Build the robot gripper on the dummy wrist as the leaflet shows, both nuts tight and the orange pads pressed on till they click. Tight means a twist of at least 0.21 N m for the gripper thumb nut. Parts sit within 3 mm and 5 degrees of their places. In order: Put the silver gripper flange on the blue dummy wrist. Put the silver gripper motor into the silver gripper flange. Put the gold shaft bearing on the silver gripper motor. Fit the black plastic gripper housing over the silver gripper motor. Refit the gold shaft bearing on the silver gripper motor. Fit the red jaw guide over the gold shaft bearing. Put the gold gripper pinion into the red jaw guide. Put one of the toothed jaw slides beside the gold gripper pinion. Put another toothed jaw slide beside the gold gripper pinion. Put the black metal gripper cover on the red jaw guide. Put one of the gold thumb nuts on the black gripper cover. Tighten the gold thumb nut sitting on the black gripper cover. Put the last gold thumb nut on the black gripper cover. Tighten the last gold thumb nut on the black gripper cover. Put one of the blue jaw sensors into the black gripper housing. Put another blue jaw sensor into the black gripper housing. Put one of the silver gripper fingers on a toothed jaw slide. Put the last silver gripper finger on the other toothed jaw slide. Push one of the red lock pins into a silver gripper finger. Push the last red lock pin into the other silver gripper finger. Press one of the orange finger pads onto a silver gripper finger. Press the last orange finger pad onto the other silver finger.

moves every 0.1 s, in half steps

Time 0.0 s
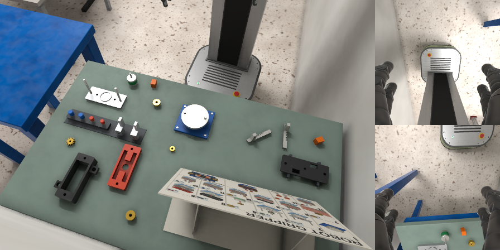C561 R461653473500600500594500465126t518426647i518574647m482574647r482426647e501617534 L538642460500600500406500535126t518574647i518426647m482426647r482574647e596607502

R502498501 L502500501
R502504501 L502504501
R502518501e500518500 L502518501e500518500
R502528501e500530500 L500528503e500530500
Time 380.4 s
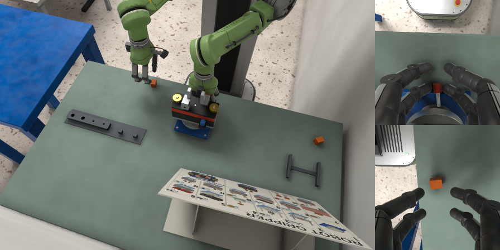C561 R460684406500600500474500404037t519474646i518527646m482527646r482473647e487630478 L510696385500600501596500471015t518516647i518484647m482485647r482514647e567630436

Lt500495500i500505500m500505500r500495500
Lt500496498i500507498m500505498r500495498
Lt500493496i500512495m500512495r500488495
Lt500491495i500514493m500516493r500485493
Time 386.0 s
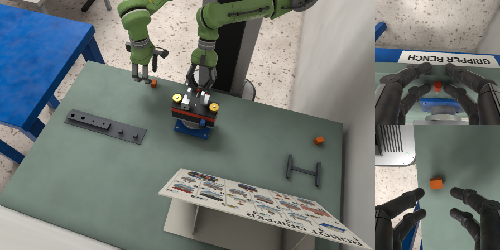C561 R460684407500600500474500404037t519474646i518527646m482527646r482473647e487630478 L509698403488588454597500474015t518516646i518485647m482483647r482517646e590634452

Lt500496500m500505500r500495500
Lt500496500m500505500r500495500
Lt500497499i500506498m500506498r500494498
Lt500492497i500514494m500513495r500488495
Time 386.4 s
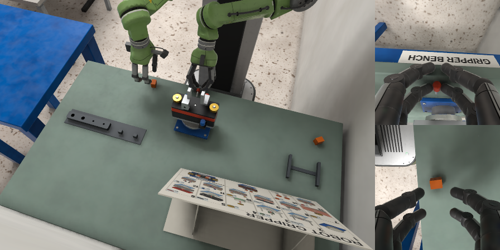C561 R460684407500600500474500404037t519474646i518527646m482527646r482473647e487630478 L508698403488588454597500474007t518512646i518489647m482486647r482513647e590634452

Lt500490495i500518492m500518492r500483492
Lt500492496i500512494m500516493r500485493
Lt500496498i500507497m500514495r500488495
L503500502i500506497m500513495r500489495
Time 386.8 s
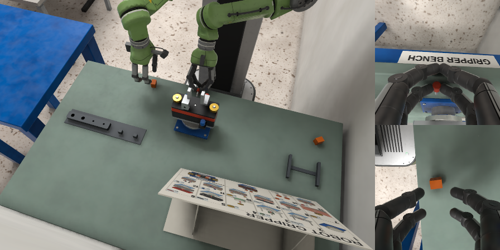C561 R460684406500600500474500404037t519474646i518527646m482527646r482473647e487630478 L508698403488588454597500474000t518508644i518497644m482487646r482511646e590634452

L503496500i500505497m500512495
L503494500
L500494500t500497499i500505498m500512495r500489496
L500496500
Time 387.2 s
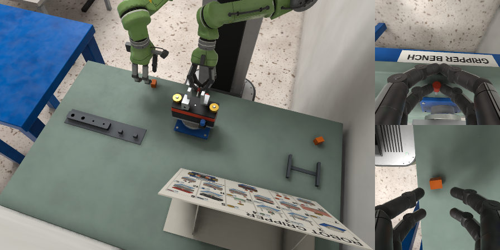C561 R460684406500600500474500404037t519474646i518527646m482527646r482473647e487630478 L509698403488588455597500475000t518509644i518496643m482487646r482511646e590634452

Lt500496499
Lt500496498
Li500505498m500511496r500490496
L500496503t500498499i500504498m500510496r500491496
L502482501i500503498
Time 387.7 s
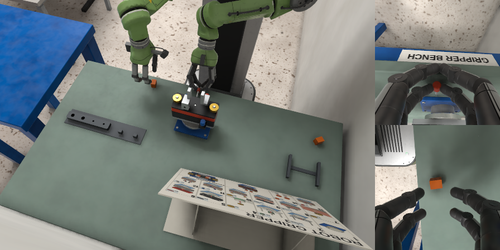C561 R460684406500600500474500404037t519474646i518527646m482527646r482473647e487630478 L509697403488588455597500475000t518509645i518496644m482487646r482511646e590634452

L500468497
L498456493500502500500
L496448489498502499500i500504498
L494444482497502498500t500497499m500511496r500490496
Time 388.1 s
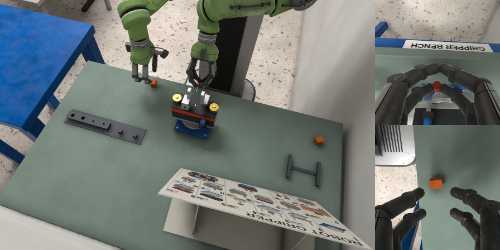C561 R460684406500600500474500404037t519474646i518527646m482527646r482473647e487630478 L508688401488588455596500473000t518509645i518496644m482487646r482511646e589633452

L492442478497502498500
L490440474497504498500
L488442473
L489452469498502499500m500510496r500491496
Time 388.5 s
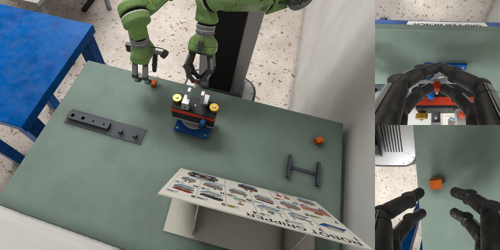C561 R460684406500600500474500404037t519474646i518527646m482527646r482473647e487630478 L506675395488588453596498471000t518509645i518496644m482488646r482511646e585632451

L489464466497502498500t500498499
L490478464
L490488464i500503499r500491497
L489494469
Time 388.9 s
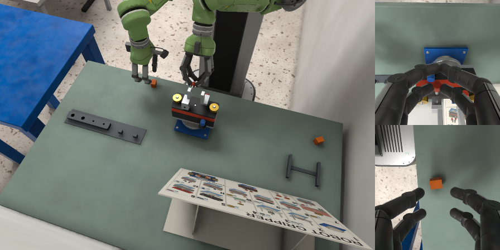C561 R460684406500600500474500404037t519474646i518527646m482527646r482473647e487630478 L503670386488587453595496470000t518509645i518496644m482488646r482512646e578631448

L492496474i500504499
L497496485500500500500i500504498r500491496
hold
hold
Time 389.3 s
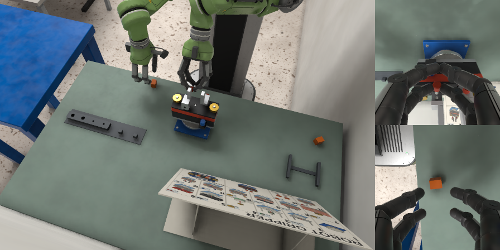C561 R460684406500600500474500404037t519474646i518527646m482527646r482473647e487630478 L502670383489587453595496470000t518509645i518496644m482488646r482512646e576631447

Li500503499m500509496
Lm500510496
Li500504498
Li500504498
L502500504
hold
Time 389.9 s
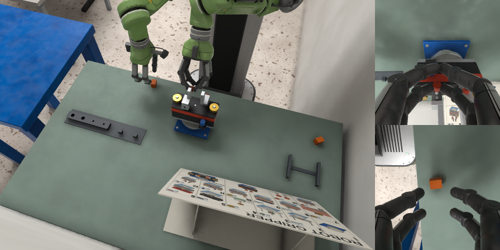C561 R460684406500600500474500404037t519474646i518527646m482527646r482473647e487630478 L502670383488587453595496470000t518509645i518496644m482488646r482512646e577631447

hold
L502498501
hold
L500498497499500502500
L497500488496500502500
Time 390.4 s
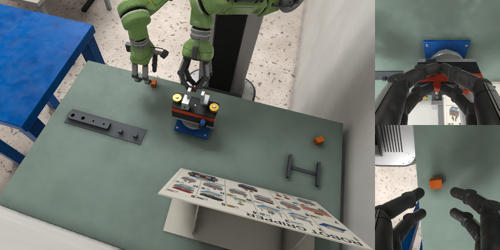C561 R460684406500600500474500404037t519474646i518527646m482527646r482473647e487630478 L502670383488587452595497470000t518509645i518496644m482488646r482512646e577631447

L495500481496498502500
L493500479496498502500
L497500485496500502500
L499500494497500500500
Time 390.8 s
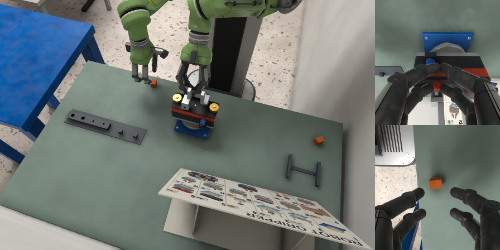C561 R460684406500600500474500404037t519474646i518527646m482527646r482473647e487630478 L501670378487585450596497471000t518509645i518496644m482488646r482512646e575632446

hold
hold
hold
hold
L501498498
